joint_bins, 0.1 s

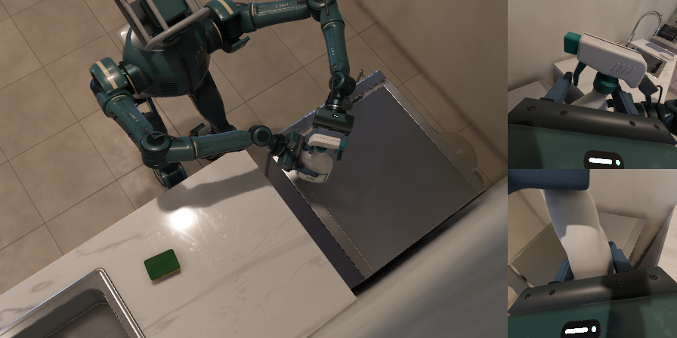R joints 108 2 -104 78 -128 36 -111, 608 170 1035, 71 56 -42, 61 -79 0, 56. L joints 125 52 -116 88 -26 26 -44, 618 170 1149, 62 -73 -27, -76 -65 1, 71. Torso joints 295. Camera 928 -368 2502, -27 24 -93, 58 82 4

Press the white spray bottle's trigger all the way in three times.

128 128 128 128 128 128 128 111 128 128 128 128 128 128 128 93 128
